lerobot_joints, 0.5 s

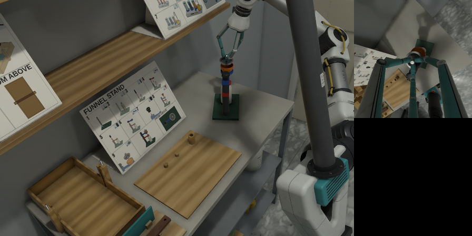R joints 144 50 -90 72 -78 105 2, 682 -291 273, 28 10 -95, -88 -38 -30, 10, tips 0 -12 198, 10 5 199, -9 5 199. Torso joints 123. Base. Camera -93 604 925, 62 -47 -64, -67 -74 -10
{"j1.pos": 144.1, "j2.pos": 50.0, "j3.pos": -89.8, "j4.pos": 71.8, "j5.pos": -78.2, "j6.pos": 104.7, "j7.pos": 1.6, "grip.pos": 6, "thumb_x.pos": 0.0, "thumb_y.pos": -12.0, "thumb_z.pos": 198.5, "index_x.pos": 9.6, "index_y.pos": 5.5, "index_z.pos": 199.2, "middle_x.pos": -9.3, "middle_y.pos": 5.3, "middle_z.pos": 199.2, "t1.pos": 123.1, "forward.pos": 0.0, "left.pos": 0.0, "turn_left.pos": 0.0}

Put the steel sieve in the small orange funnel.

{"j1.pos": 143.2, "j2.pos": 50.9, "j3.pos": -90.2, "j4.pos": 72.1, "j5.pos": -79.6, "j6.pos": 103.6, "j7.pos": 1.6, "grip.pos": 0, "thumb_x.pos": 0.0, "thumb_y.pos": -4.7, "thumb_z.pos": 196.1, "index_x.pos": -2.7, "index_y.pos": -1.4, "index_z.pos": 194.4, "middle_x.pos": 2.9, "middle_y.pos": -1.6, "middle_z.pos": 194.5, "t1.pos": 123.1, "forward.pos": 0.0, "left.pos": 0.0, "turn_left.pos": 0.0}
